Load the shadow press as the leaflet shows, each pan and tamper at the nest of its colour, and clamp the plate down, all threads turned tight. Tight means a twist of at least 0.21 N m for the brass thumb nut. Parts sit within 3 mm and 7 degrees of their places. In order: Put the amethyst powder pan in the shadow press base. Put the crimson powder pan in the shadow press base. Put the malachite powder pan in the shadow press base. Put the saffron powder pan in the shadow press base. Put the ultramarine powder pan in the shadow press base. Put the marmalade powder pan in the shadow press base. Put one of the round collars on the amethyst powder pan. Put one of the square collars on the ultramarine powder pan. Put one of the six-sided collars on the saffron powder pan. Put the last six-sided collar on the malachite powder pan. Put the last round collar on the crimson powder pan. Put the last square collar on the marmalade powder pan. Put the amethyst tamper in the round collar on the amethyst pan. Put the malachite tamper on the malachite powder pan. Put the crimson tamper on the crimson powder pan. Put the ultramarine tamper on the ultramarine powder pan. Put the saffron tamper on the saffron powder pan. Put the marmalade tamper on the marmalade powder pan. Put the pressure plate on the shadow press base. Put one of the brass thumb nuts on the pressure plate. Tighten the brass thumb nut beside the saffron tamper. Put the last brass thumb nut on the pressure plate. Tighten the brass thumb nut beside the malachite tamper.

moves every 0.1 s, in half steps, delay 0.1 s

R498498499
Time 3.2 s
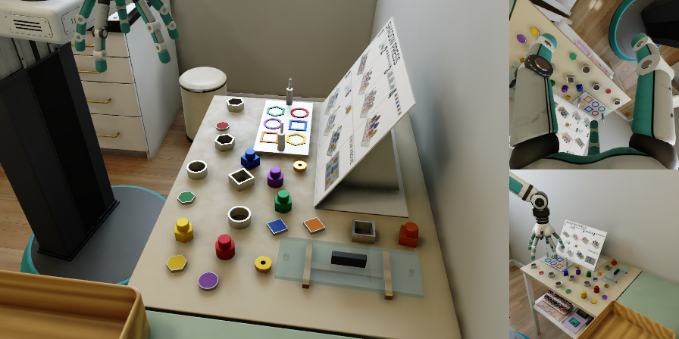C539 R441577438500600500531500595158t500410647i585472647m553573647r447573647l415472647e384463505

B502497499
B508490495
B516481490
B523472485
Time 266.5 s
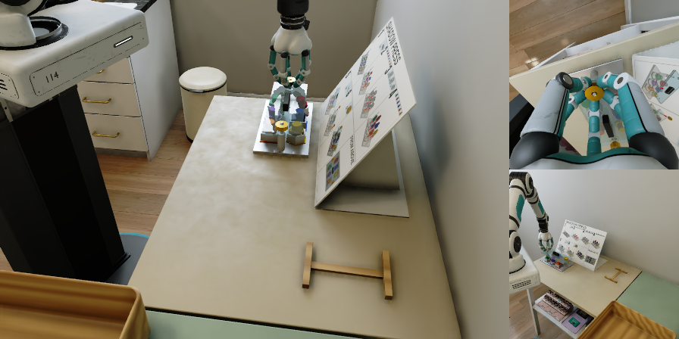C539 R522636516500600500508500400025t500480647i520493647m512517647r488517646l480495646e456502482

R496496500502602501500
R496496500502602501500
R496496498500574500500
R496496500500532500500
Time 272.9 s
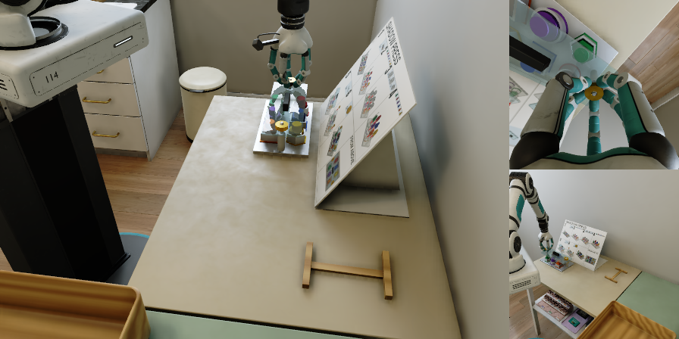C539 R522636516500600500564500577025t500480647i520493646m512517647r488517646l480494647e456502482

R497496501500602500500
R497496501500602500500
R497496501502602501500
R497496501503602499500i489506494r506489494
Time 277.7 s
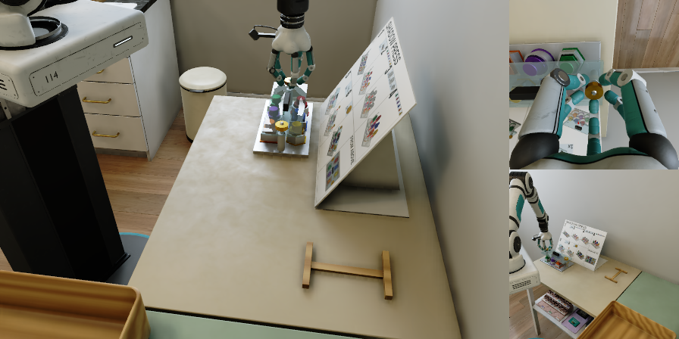C539 R522635516500600500581500559036t500474647i525492646m515521647r484521646l476492647e456501482

R498498499498400499500
R496498500498400499500
R496498500500400500500
R498496499500400500500
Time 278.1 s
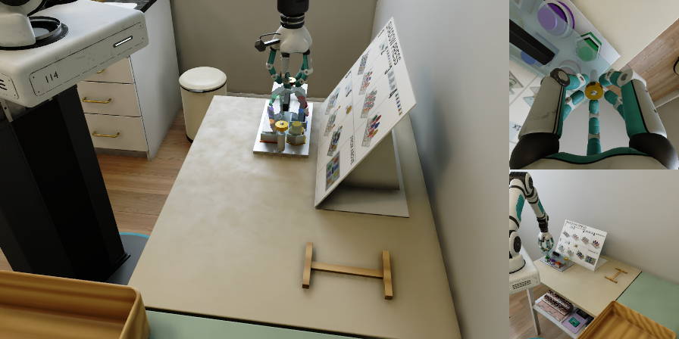C539 R522635516500600500517500599036t500474647i525492646m515521647r484521646l476492647e456502482

R498496499500400500500
R498498499500400500500
R496498498500400500500
R496498498500400500500
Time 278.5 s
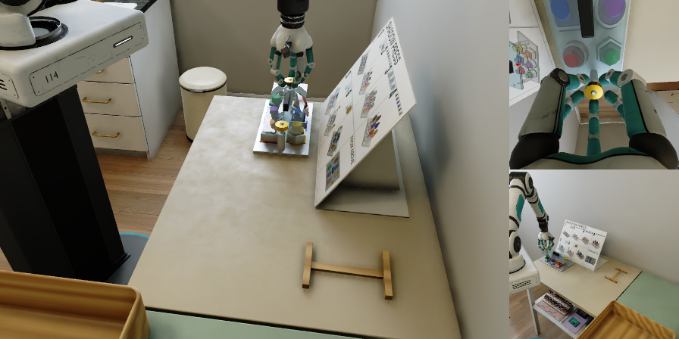C539 R522635516500600500451500587036t500474647i525492646m515521647r484521646l476492647e456502482

R497498501500402500500
R497498501500402500500
R498498499500400500500
R496498498500400500500
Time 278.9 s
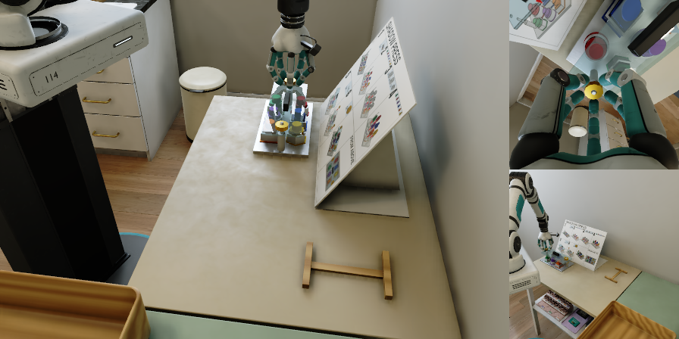C539 R522635516500600500404500529036t500474647i525492646m515521647r484521646l476492647e456502482

R496498498500428500500
R498496499501468498500
R498496499
R498498499500500500500
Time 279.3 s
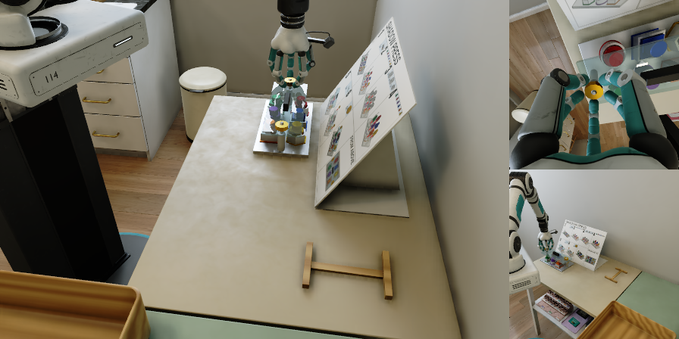C539 R522635516500600500403500477036t500474647i525492646m515521647r484521646l476492647e456501482

R497498501
hold
hold
hold
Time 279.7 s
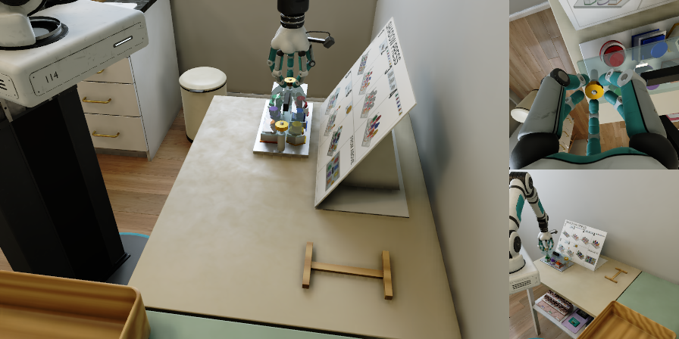C539 R522635516500600500403500477036t500474647i525492646m515521647r484521646l476492647e456502482

R496500498
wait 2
Ri501500501m500499500l501500500
R498498499t500504500i498501501m498496500r502497500l504501500
R500500500501508498500t500507500i494502500m496494500r504495500l507502500
R500500500501544498500t500510500i490503500m494492500r506492500l505502500
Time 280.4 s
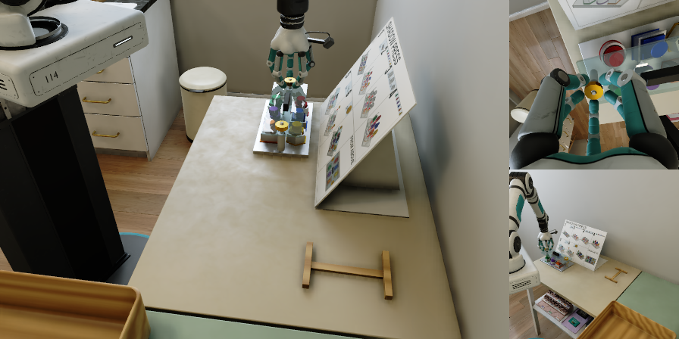C539 R522636516500600500403500477035t500474647i525492647m515521647r485520647l476492647e456502482

R498498499500582500500t500505500i494502500m496495500r503496500l505502500
R496498498500598500500t500502499i498501499m497497498r501498499l503501498
R496500498500602500500t500505497i494503496m495494495r504494496l508502496
R496500498502602501500t500508495i489504493m492490492r507490493l513504493
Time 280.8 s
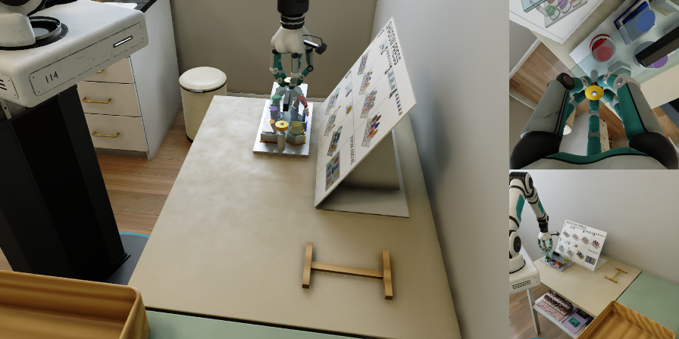C539 R522636516500600500404500529027t500479648i521493648m513517648r487518648l480494648e456502482

R496498498500602500500t500510495i488505493m491489493r508489493l514504493
R496496498500602500500t500509495m492489493l513504493
R497496501500602500500i489504494
R497496501500602500500
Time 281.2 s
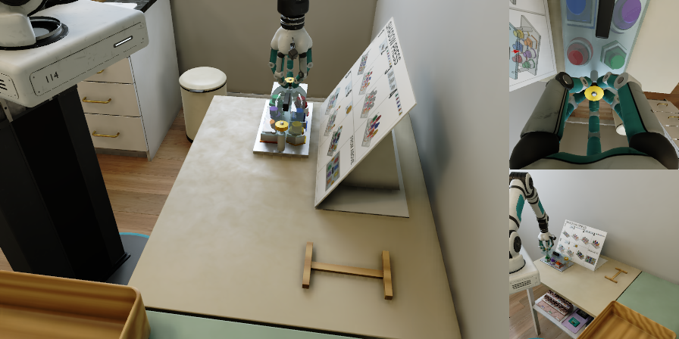C539 R522636516500600500453500588025t500480647i520493646m512517647r488517647l480493647e457502482

R496496500500602500500
R496496498500602500500
R498496499500602500500
R497496501500602500500
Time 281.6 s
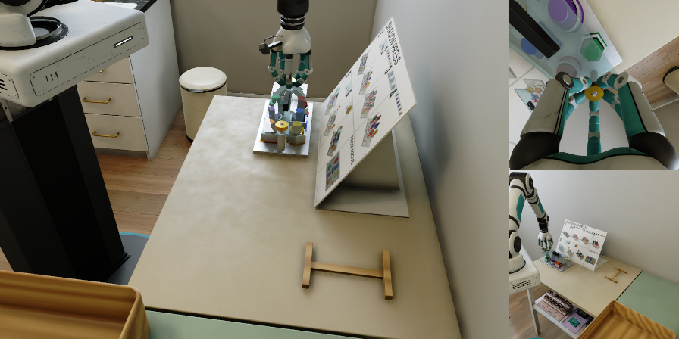C539 R522636516500600500539500592025t500480646i520493646m512517647r488517647l481494647e457502482

R497496501501602498500
R497496501501602498500
R497496501502602501500r506489494
R498496499502602501500
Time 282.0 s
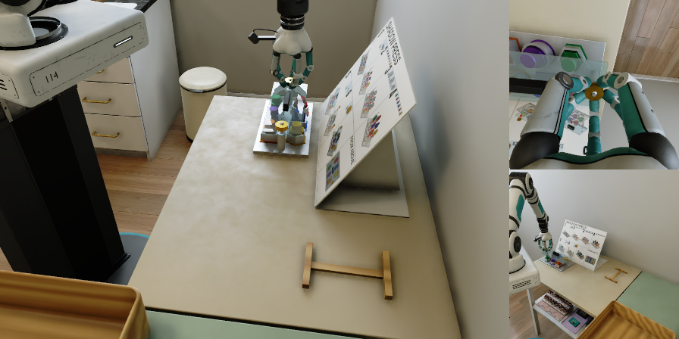C539 R522636516501600500589500547025t500480646i520493646m512517647r488517647l481493647e456502482

R498496499500602500500
R497496501500602500500
R497496501501602498500
R498496499501602498500
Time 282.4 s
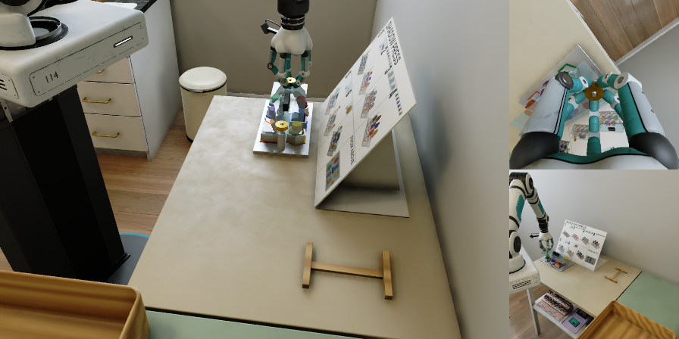C539 R522636516500600500592500461025t500480646i520493646m512517647r487517647l481493647e457502482

R498496499500602500500
R498496499500602500500
R498496499500602500500
R498494499501602498500
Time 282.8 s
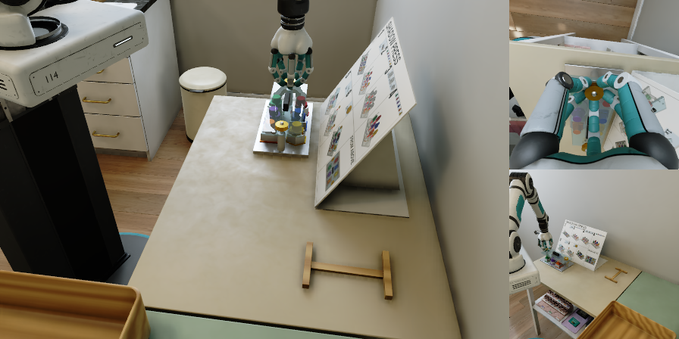C539 R522636516500600500537500407025t500480646i520493646m512517647r488517647l481493647e457502482

R498494499501602498500
R497496501500602500500
R498494499500602500500l512505494
R498494499501602498500
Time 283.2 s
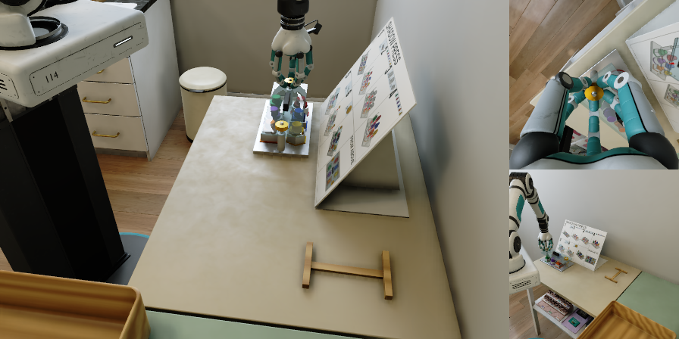C539 R522636516500600500461500408025t500480646i520493646m512517647r488517647l481493647e457502482

R498496499501576498500
R498494499500534500500
hold
hold
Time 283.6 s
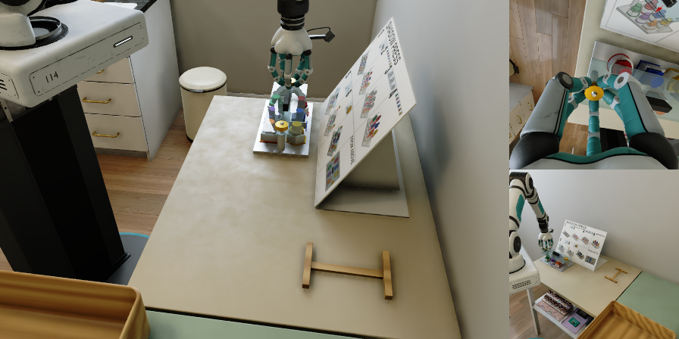C539 R522636516500600500425500434025t500480646i520493646m512517647r487517647l480494647e457502482

Ri490504495m493489494r506488493
Rt500506497i493503496m495492496r504492495l509504496
R496494498t500502499i498501499m499498499r501498499l503501499
R496494500500496500500t500499500i501500500m500501500r500501500l499500500
R496494500500484500500
R496496498500468500500t500499500m500500499r500501500
